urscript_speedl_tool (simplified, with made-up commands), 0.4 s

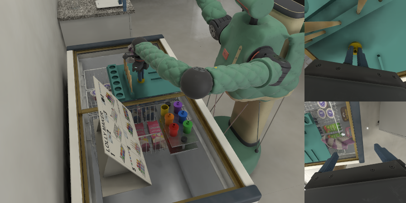R -189 633 1605, 0 100 0, -32 0 95, 110. L -64 877 1171, 0 100 0, 40 0 92, 13. Base. Camera 906, 0 67 74, 100 0 0

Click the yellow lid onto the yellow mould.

right: speedl(in_tool([0.000, 0.001, 0.001, 0.00, 0.00, 0.00]), a=5)
right: rq_move(0)
left: speedl(in_tool([-0.040, -0.045, -0.097, 0.01, -0.02, 0.00]), a=5)
left: rq_move(255)
set_base([0.000, 0.000, 0.000])
